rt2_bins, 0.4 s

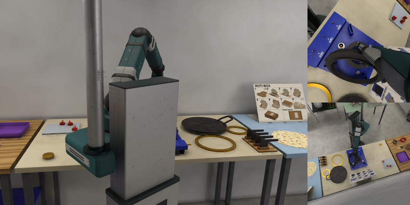R 322 -486 1024, -43 -42 -80, 57 56 -60, 0, tips 64 96 80, 22 61 94, 5 52 87. Base. Camera -774 575 1464, 72 -65 -26, -67 -75 3

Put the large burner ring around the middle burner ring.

0 141 151 108 128 128 132 255 127 128 128 128 128 128 128 128 128 128 128 128
